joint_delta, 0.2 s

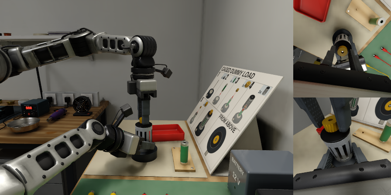R joints 56 37 -77 105 -158 32 46, 536 -2 44, 67 62 -42, 68 -73 0, 51. L joints 105 1 -108 55 -67 85 60, 536 0 126, 0 0 -100, 18 -98 0, 37. Torso joints 380. Camera 484 -568 319, 11 97 -22, 99 -11 -1

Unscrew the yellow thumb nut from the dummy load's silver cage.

R500500500500500500500490 L488505526504472511212500
